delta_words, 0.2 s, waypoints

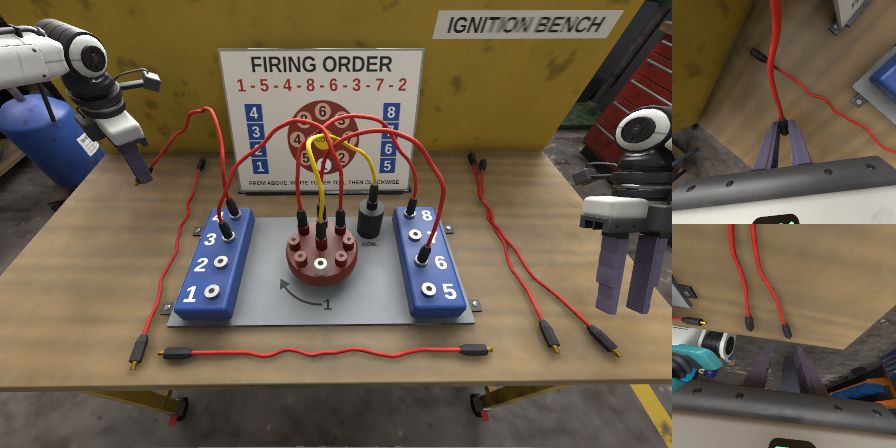R 446 408 180, 1 77 -64, 100 0 2, 38. L -426 392 473, -20 97 13, 72 23 -65, 16. Base. Head 0 50. Camera 490, 0 77 64, 100 0 0

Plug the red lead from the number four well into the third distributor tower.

R up 1 tipaway 0 L right 40 up 48 near 16 tipaway 6 ccw 5 tipright 4 close 16 E498497
